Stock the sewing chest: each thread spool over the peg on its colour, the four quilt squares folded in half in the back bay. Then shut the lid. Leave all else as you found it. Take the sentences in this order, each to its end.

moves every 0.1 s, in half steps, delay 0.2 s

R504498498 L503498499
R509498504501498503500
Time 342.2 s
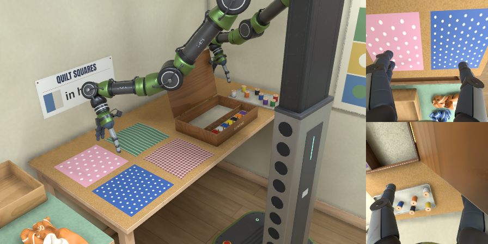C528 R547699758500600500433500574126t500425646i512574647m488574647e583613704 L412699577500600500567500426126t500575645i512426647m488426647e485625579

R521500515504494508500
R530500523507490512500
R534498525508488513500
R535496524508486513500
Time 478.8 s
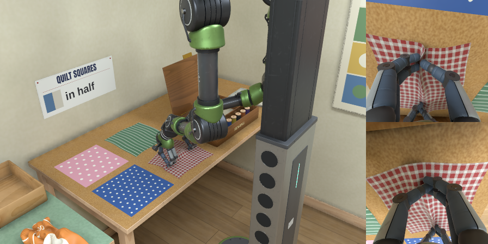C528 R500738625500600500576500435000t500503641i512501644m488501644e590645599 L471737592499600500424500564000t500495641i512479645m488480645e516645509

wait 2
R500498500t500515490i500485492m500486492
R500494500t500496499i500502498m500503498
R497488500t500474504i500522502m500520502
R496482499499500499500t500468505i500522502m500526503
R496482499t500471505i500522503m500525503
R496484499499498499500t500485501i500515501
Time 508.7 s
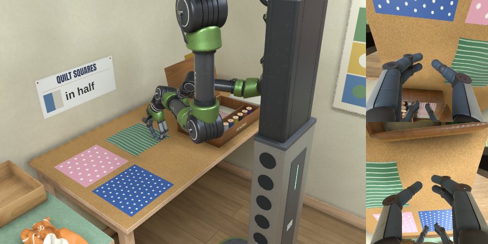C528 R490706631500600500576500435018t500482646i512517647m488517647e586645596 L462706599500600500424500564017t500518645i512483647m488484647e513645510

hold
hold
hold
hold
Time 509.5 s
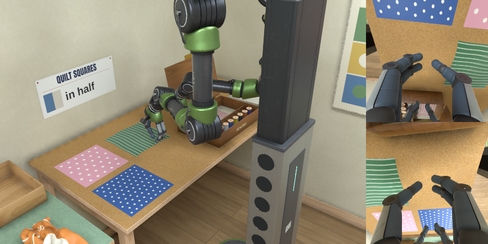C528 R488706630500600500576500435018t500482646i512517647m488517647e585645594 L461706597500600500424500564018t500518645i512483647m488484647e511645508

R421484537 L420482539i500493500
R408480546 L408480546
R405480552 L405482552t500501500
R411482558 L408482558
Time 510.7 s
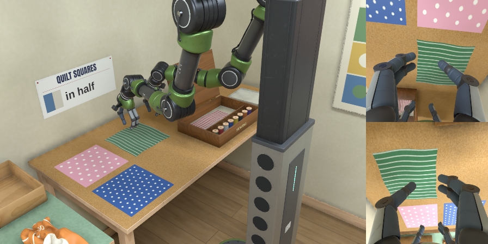C528 R453700655501600499576499435044t500469646i512530647m488530647e546637610 L426700623501600499424501564044t500531645i512470647m488470647e489638541

R460494560500500500500 L466494566
R478496540 L483494541500500500500
hold
R499496504
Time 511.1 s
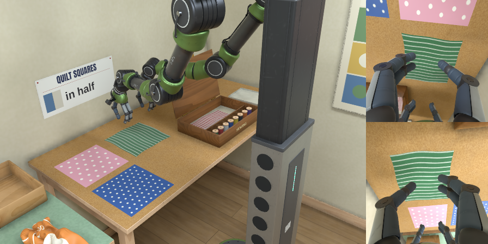C528 R444700667502600498576498435044t500469646i512530647m488530647e533629619 L417700636502600498424503564044t500531645i512470647m488470647e479629555

hold
L501498499
hold
hold
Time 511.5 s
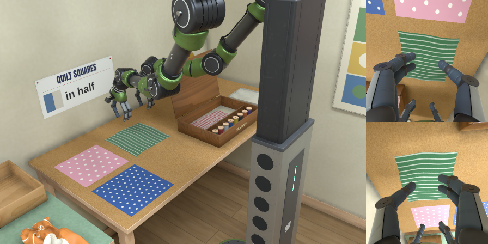C528 R442699670502600499576498435044t500469646i512530647m488530647e531627621 L416699639502600498424503564044t500531645i512470647m488470647e477626558

hold
hold
R504498498 L501498499
hold
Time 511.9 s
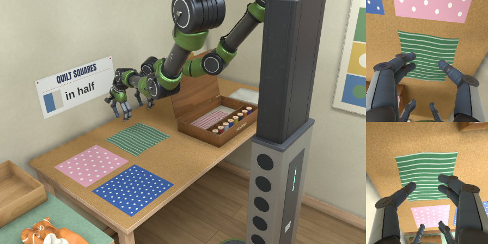C528 R442700670502600499576498435044t500469646i512530647m488530647e531627621 L416700639502600498424503564044t500531645i512470647m488470647e477626558

hold
hold
hold
R501506499e493502505 L503506500e496504504
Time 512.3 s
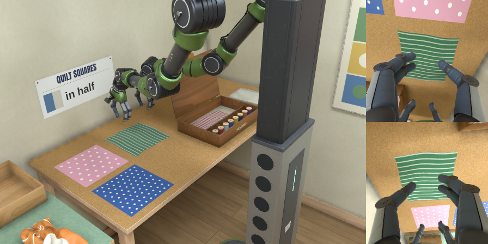C528 R443700670502600499576498435044t500469646i512530647m488530647e531627621 L416700639502600498424503564044t500531645i512470647m488470647e477626559

R501520499e493516505 L503520500e496518504
R501540499e493532505 L504540498e496534504
R501556499e490542505 L501556499e495542506
R501560499e492546506 L501560499e495548506
R501560499e493548505 L501560499e495548506
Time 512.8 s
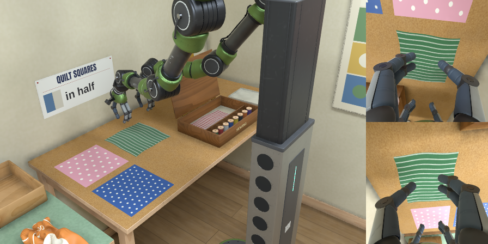C528 R442703670502600499576498435044t500469646i512530647m488530647e531629621 L416703639502600498424503564044t500531645i512470647m488470647e477628559

R503556500e495550503 L501556499e496550504
R503554500e495550503 L503554497e496550504
R504552498e495550503 L501552499e496550504
R503550497e495550503 L501550499e496550504
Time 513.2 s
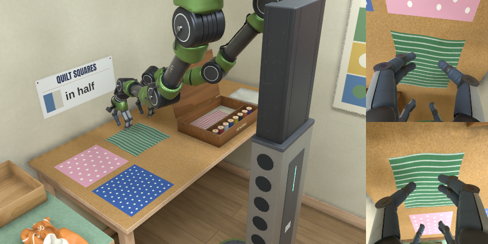C528 R442713670502600499576498435044t500469646i512530647m488530647e531638621 L416713639502600498424503564044t500531645i512470647m488470647e477637559

R501548499e495550503 L501548499e496552504
R501540499e496552502 L501538499e499554501
Re496536502 L503524497e499538501
Le499520501
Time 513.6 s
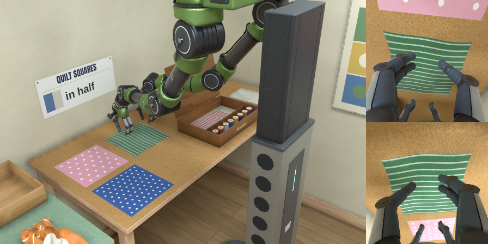C528 R443721670502600499576498435044t500469646i512530647m488530647e531647621 L416721639502600498424503564044t500531645i512470647m488470647e477645559

hold
hold
L501500499
hold
